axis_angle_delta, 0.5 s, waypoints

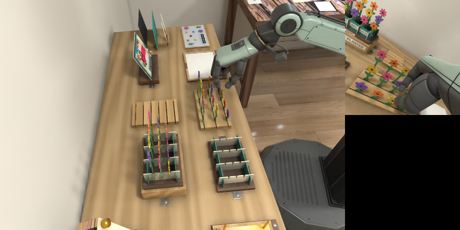R 521 66 100, 11 3 -99, 99 13 11, 4, tips 20 40 149, 21 72 150, 8 53 89, -13 48 79. Base. Camera 532 702 658, 18 -63 -75, -98 -21 -6

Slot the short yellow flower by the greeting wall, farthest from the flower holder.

position: 0.0 -0.1 -0.8; rotation: -0.06 -0.10 -0.99 3.5; gripper: 0.4; thumb: 0.0 0.0 0.0; index: 0.0 0.0 0.0; middle: 0.0 0.0 0.0; ring: 0.0 0.0 0.0
base: 0.0 0.0 0.0
